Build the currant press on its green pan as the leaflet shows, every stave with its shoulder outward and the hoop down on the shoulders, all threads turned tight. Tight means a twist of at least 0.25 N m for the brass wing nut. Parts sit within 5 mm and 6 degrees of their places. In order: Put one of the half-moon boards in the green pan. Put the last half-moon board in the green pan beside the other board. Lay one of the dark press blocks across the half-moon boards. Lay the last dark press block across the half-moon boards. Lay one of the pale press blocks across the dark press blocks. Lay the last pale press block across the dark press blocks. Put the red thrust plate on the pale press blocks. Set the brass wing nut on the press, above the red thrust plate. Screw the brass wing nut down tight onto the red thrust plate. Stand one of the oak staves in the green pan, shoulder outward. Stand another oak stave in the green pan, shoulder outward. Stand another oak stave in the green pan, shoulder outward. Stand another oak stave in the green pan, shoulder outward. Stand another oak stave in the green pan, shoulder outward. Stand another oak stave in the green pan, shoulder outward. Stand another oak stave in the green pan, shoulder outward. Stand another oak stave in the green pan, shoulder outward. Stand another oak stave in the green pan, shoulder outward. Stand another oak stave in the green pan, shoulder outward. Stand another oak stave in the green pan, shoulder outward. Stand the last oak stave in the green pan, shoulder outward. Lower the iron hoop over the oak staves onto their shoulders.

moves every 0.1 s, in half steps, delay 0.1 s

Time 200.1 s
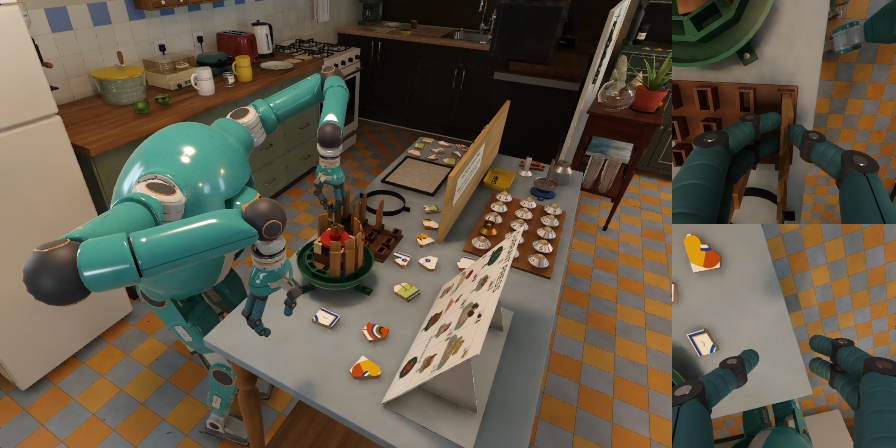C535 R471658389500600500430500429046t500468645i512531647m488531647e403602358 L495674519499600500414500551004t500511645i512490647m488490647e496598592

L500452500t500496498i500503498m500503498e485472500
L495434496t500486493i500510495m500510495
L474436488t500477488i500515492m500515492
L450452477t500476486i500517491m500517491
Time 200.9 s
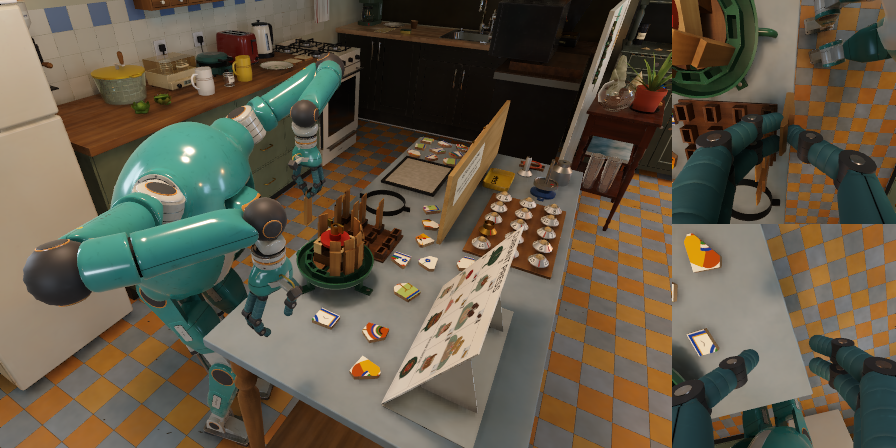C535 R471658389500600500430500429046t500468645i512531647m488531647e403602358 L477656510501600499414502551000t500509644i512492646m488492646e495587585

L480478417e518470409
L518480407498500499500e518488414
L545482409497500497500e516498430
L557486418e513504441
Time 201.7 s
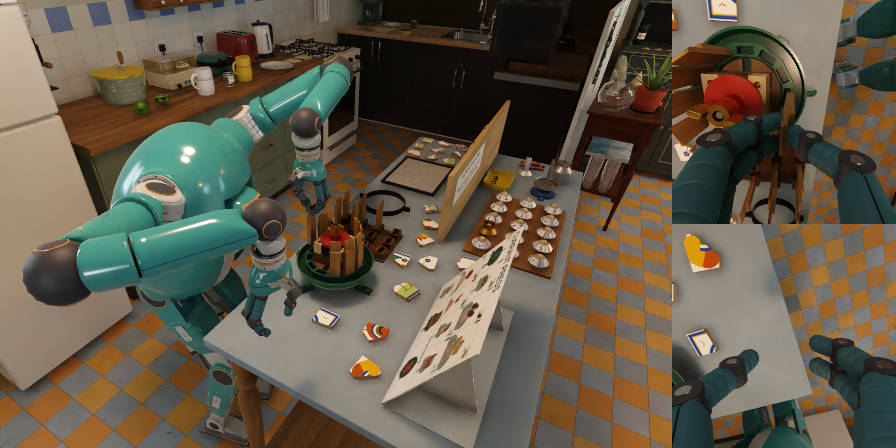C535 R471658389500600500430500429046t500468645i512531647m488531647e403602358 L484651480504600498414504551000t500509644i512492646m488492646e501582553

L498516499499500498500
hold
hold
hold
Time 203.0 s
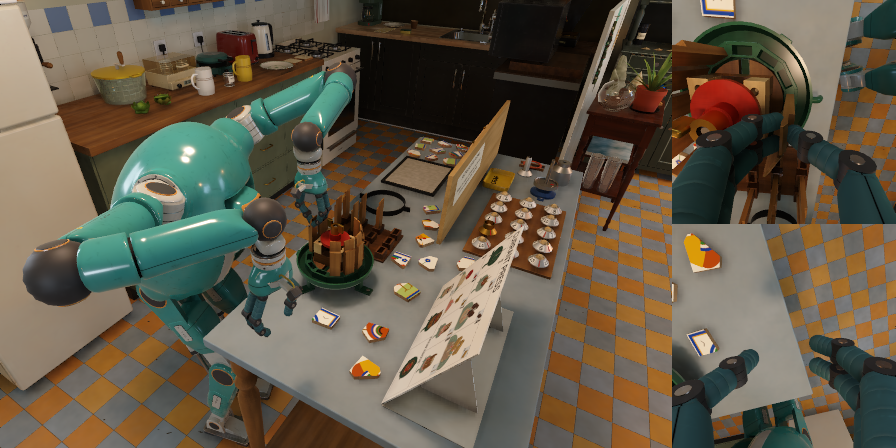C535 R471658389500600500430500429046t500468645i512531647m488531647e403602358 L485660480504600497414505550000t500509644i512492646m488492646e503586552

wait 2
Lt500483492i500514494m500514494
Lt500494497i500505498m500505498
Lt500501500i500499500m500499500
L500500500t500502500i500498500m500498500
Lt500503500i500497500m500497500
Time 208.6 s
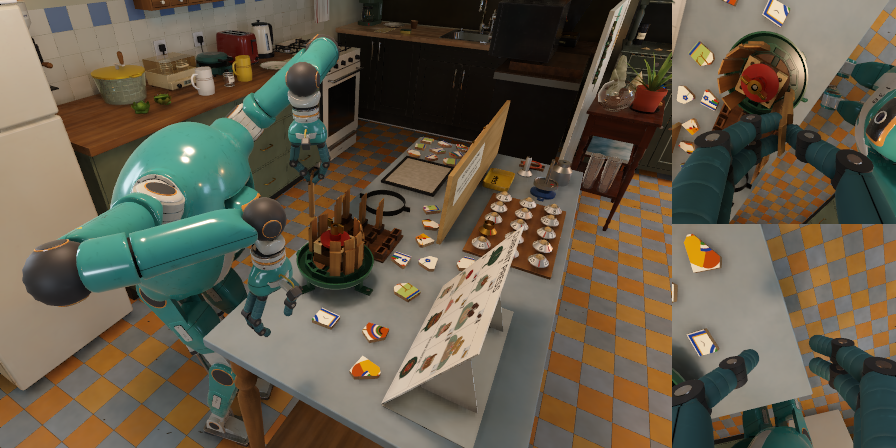C535 R471658389500600500430500429046t500468645i512531647m488531647e403602358 L483628472505600501400505502000t500508645i512491646m488491646e491568546

L496606491e522530481
L498600499e522530488
L498584501e520528489
L500558500
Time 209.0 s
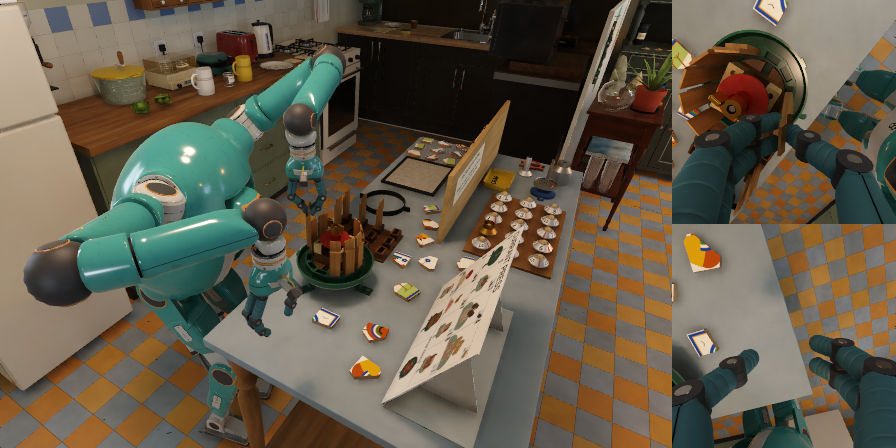C535 R471657389500600500430500429046t500468645i512531647m488531647e403602358 L482647471505600500400505501000t500508645i512491646m488491646e495573543

L500538500
L500516500
hold
hold
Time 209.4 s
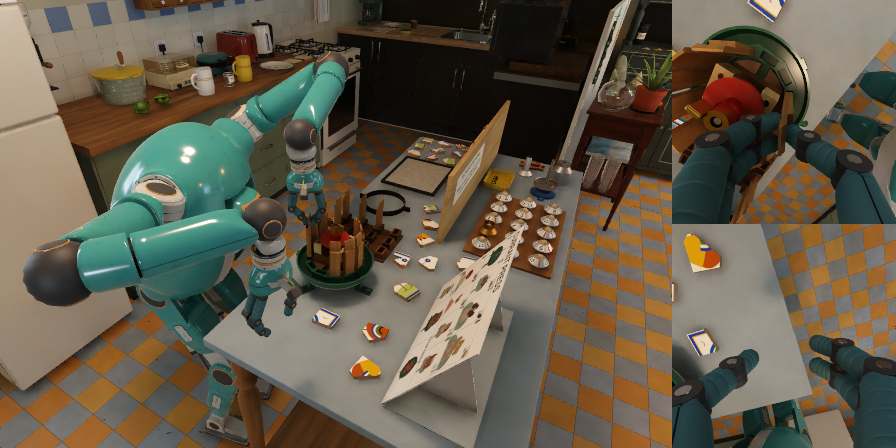C535 R471658389500600500430500429046t500468645i512531647m488531647e403602358 L482654471505600500400505501000t500508645i512491646m488491646e497576541

hold
L500506500
L500514500501498502500
L500518500
L500516500
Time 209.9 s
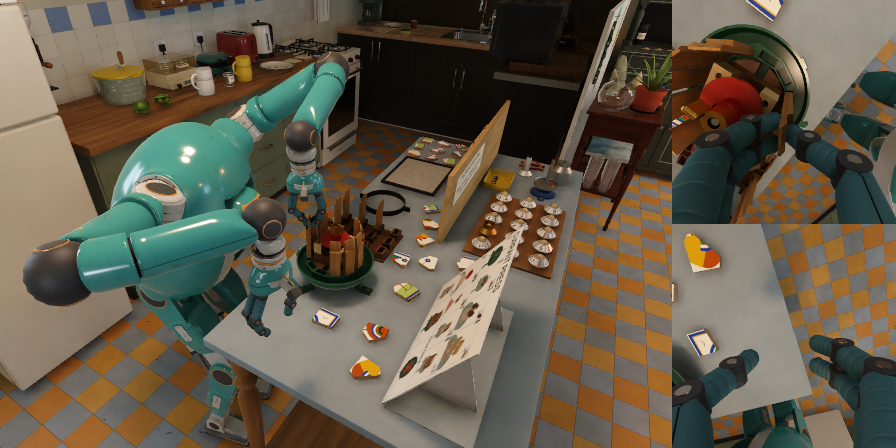C535 R471658389500600500430500429046t500468645i512531647m488531647e403602358 L482656471504600501400504500000t500508645i512491646m488491646e498577541

L500516500
L500518500
L500520500
L500518500
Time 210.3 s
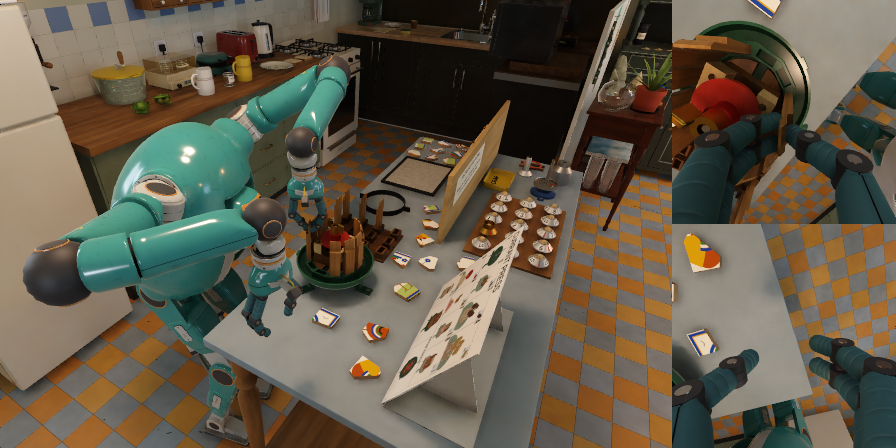C535 R471658389500600500430500429046t500468645i512531647m488531647e403602358 L482659471504600501400504500000t500508645i512491646m488491646e499579540

L500510500
hold
hold
Lt500483491i500515493m500515493
Lt500494497i500505498m500505498
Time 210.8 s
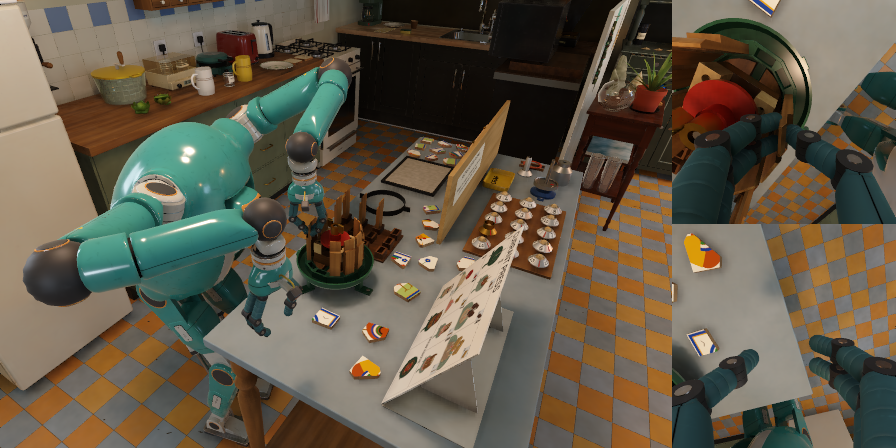C535 R471658389500600500430500429046t500468645i512531647m488531647e403602358 L482662471504600501400504500002t500509645i512490646m488490646e499580539

Lt500501500i500499500m500499500
Lt500502500i500498500m500498500
Lt500503500i500497500m500497500
L500498500t500504500i500496500m500496500
L500488500t500508500i500493500m500493500
L500474500i500495500m500495500
L500452500e486474513
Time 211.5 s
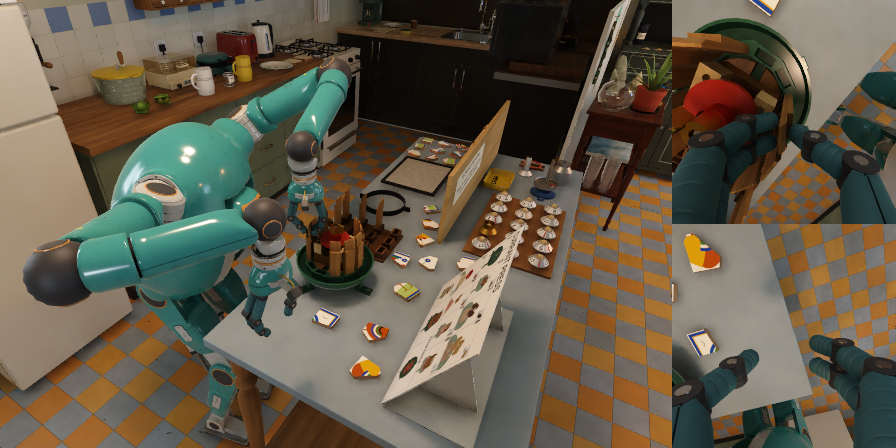C535 R471658389500600500430500429046t500468645i512531647m488531647e403602358 L482660471504600501400504500014t500516645i512484646m488484646e499579540

L503434505500502500500
L508438523500506500500
L514460546499512502500
L525490572501518502500
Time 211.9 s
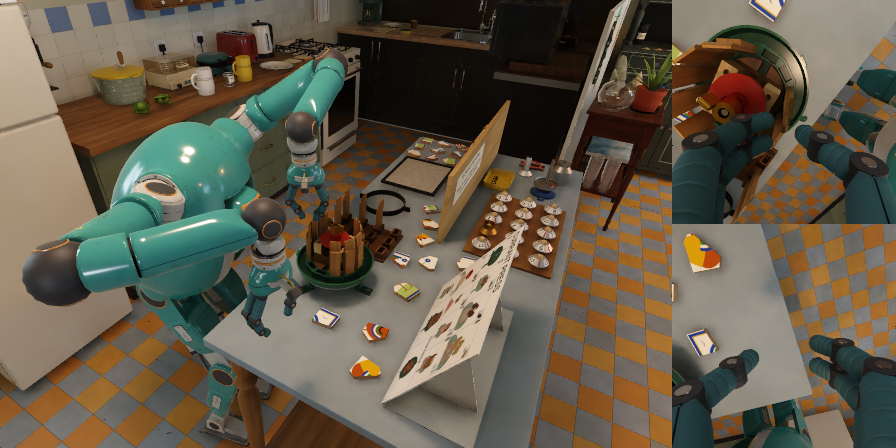C535 R471658389500600500430500429046t500468645i512531647m488531647e403602358 L483648474504600500400504503019t500519645i512482646m488482646e497575548

L534514593501522502500e507520600
L536526606501526502500e502528611
L537528610501528502500e494536615
L537528610501528502500e484538616
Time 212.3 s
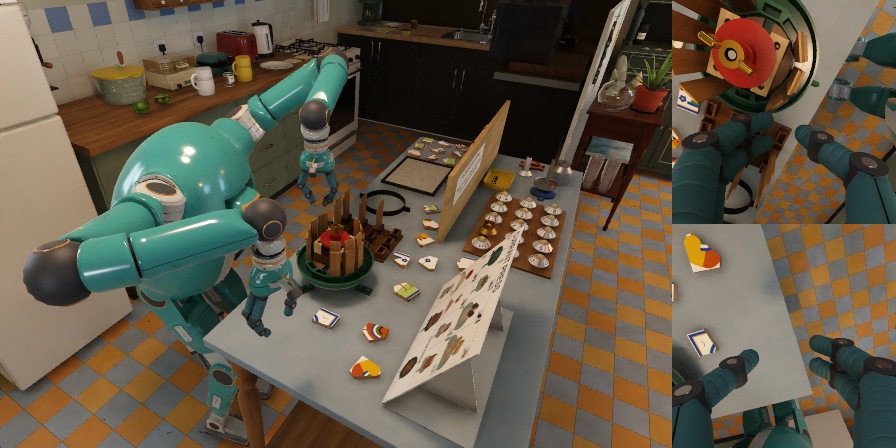C535 R471658389500600500430500429046t500468645i512531647m488531647e403602358 L489650492502600500402502518019t500519645i512482646m488482646e497579565

L537528610501528502500e473540611
L537526610501528502500e462538605
L536530606501528502500e456538596
L529534587501524502500
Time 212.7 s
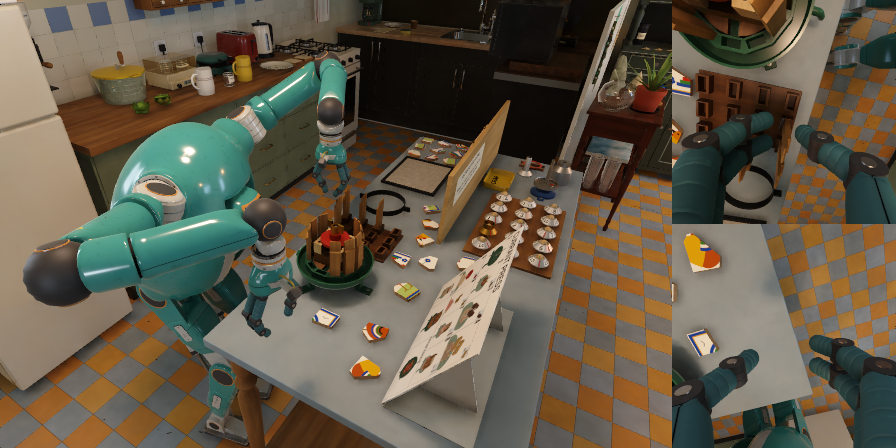C535 R471658389500600500430500429046t500468645i512531647m488531647e403602358 L499656519500600499409500541019t500519645i512482646m488482646e489589596

L523544567502516501500
L513558535502510501500
L505568512
L502556501
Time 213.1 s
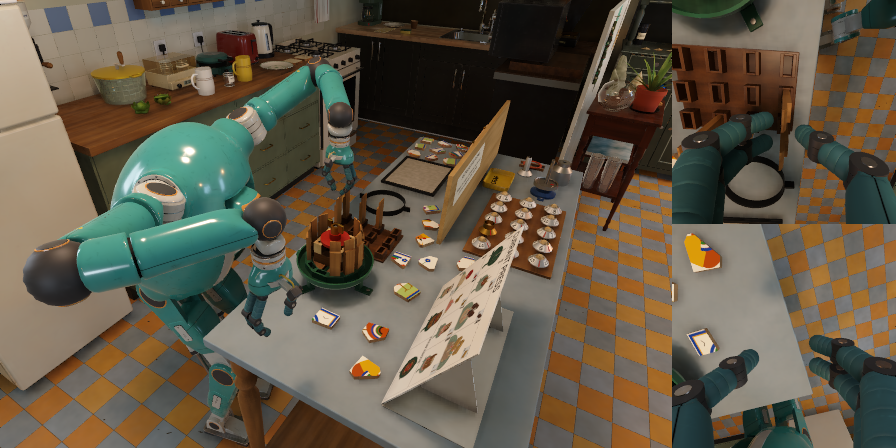C535 R471657389500600500430500429046t500468645i512531647m488531647e403602358 L502668531499600500414499551019t500519645i512482646m488482646e487596603

L501534498
L498516499
hold
hold
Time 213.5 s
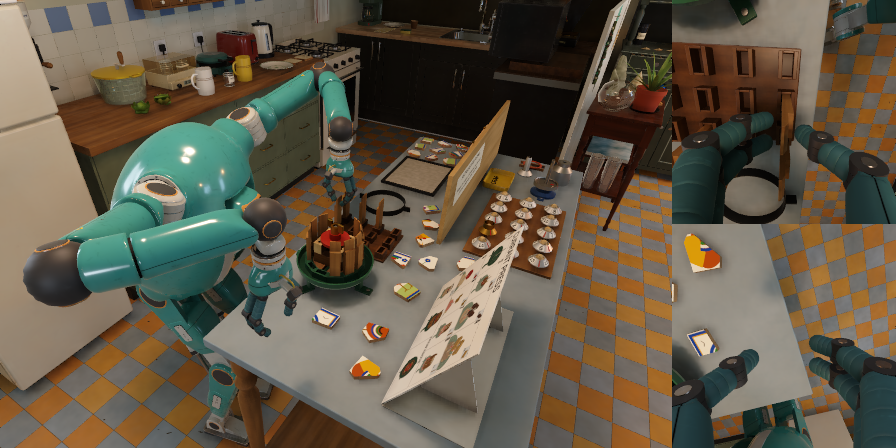C535 R471658389500600500430500429046t500468645i512531647m488531647e403602358 L502674531499600500414499551019t500519645i512482646m488482646e488598602

hold
Lt500495500i500505500m500505500
hold
Lt500495500i500505500
Lt500495500i500505500m500505500
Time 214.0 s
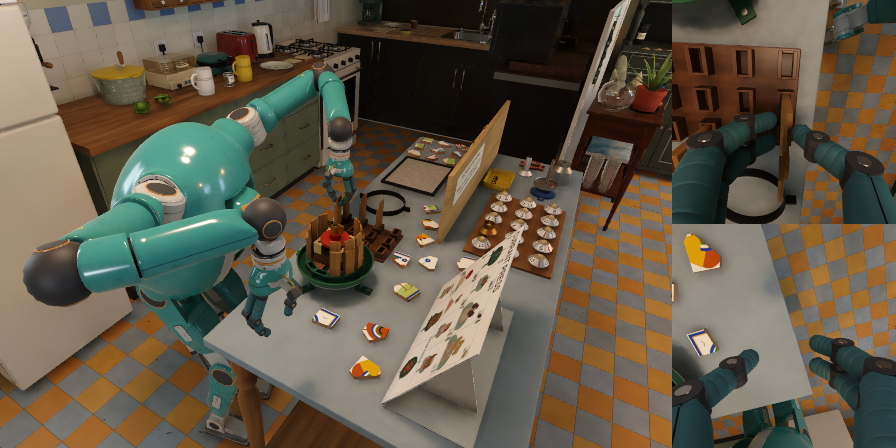C535 R471658389500600500430500429046t500468645i512531647m488531647e403602358 L502674531499600500414499551011t500515645i512486647m488486647e488598602

Lt500495500i500505500m500505500
Lt500495500i500505500m500505500
Lt500498500i500505500m500505500
Lt500495497i500504498m500504498
Lt500486493i500510495m500510495
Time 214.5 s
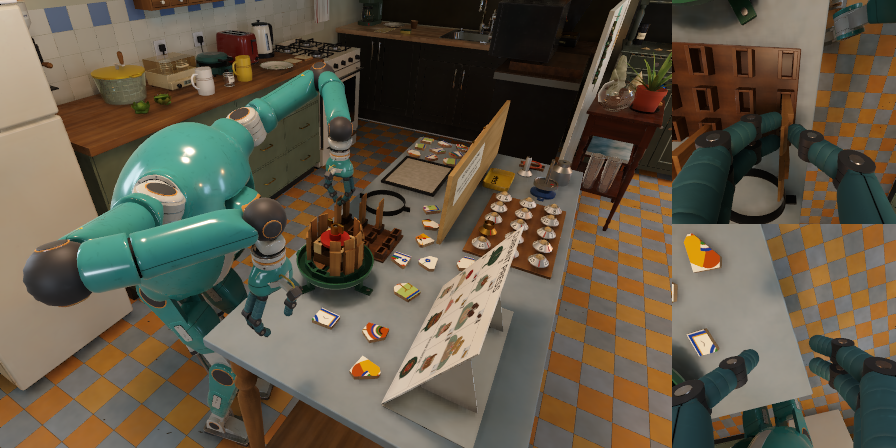C535 R471658389500600500430500429046t500468645i512531647m488531647e403602358 L502674531499600500414499551003t500511646i512491647m488490647e488598602

Lt500477487i500516491m500516491
L500494500t500476486i500518491m500518491
L500482500
L501462498
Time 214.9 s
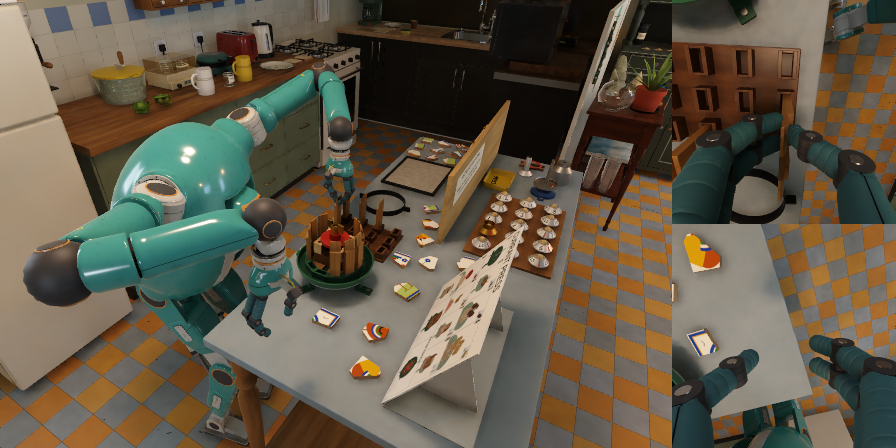C535 R471658389500600500430500429046t500468645i512531647m488531647e403602358 L502674531499600500414499551000t500509645i512492646m488492646e488598602

L500440494500498500500e489476501
L496422478500490500500e496464486
L488416453501480498500e510458463
L484414433501472498500e520452445
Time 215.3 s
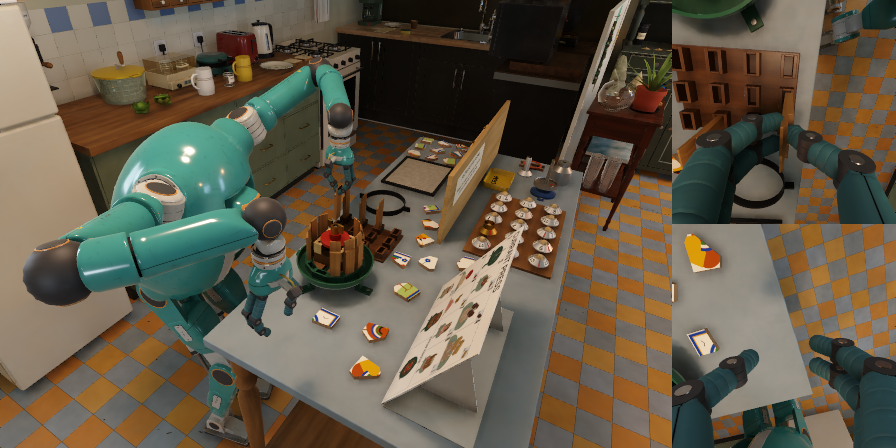C535 R471657389500600500430500429046t500468645i512531647m488531647e403602358 L502659528499600500411500546000t500509644i512492646m488492646e487590599

L482410424500468500500
L479406421501466498500
L477410419501464498500
L477416414501462498500e506444414
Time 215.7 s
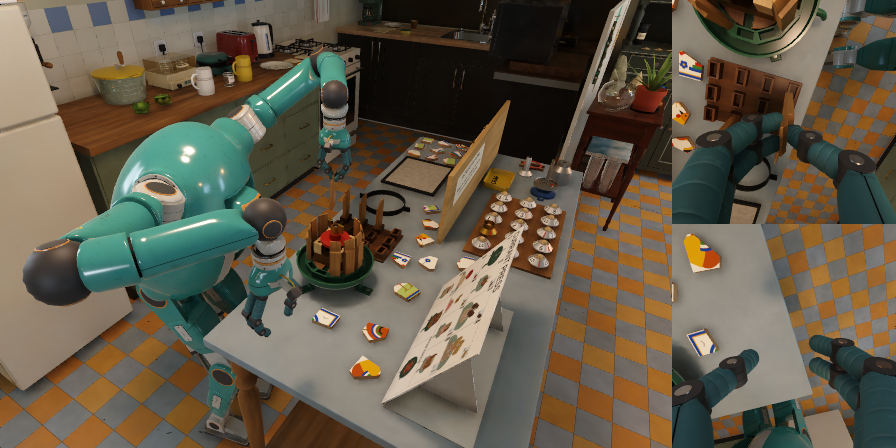C535 R471658389500600500430500429046t500468645i512531647m488531647e403602358 L498642513501600500404500526000t500509644i512492646m488492646e490582588

L476424408501460498500e498442406
L475436399501456498500e494446398
L473452392499452498500e489452393
L472472388499450496500e484460389
